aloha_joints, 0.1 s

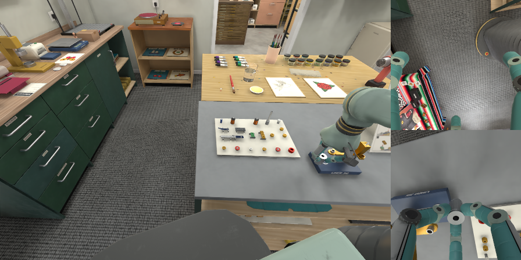R joints 106 101 -108 118 114 -109 26, 286 -552 91, 3 -12 -99, 89 46 -3, 18, tips 0 -17 146, 14 8 146, -16 9 146. L joints 3 135 5 99 -79 109 -115, 334 443 398, 0 0 -100, 0 -100 0, 142, tips 0 82 147, 71 -41 147, -71 -41 147. Torso joints 408. Base. Head -18 45. Camera 98 -26 565, 67 -22 -71, -31 -95 0
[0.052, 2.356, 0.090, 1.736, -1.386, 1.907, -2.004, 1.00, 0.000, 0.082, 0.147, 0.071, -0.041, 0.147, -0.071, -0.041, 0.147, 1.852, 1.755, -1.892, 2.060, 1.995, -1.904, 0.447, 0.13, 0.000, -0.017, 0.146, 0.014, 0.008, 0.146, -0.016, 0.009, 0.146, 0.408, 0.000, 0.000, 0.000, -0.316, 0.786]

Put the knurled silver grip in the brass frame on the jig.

[0.052, 2.356, 0.090, 1.736, -1.387, 1.907, -2.004, 1.00, 0.000, 0.082, 0.147, 0.071, -0.041, 0.147, -0.071, -0.041, 0.147, 1.847, 1.732, -1.962, 1.990, 1.918, -1.798, 0.361, 0.03, 0.000, -0.006, 0.140, -0.001, -0.001, 0.137, 0.000, 0.000, 0.138, 0.408, 0.000, 0.000, 0.000, -0.314, 0.786]
